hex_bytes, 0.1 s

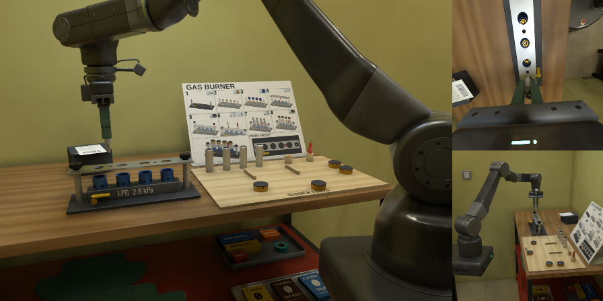R -283 151 798, 0 100 0, 31 0 -95, 12. Base. Camera 325, 0 24 97, 100 1 0

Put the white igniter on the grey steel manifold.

805805839800800800FFF800800800
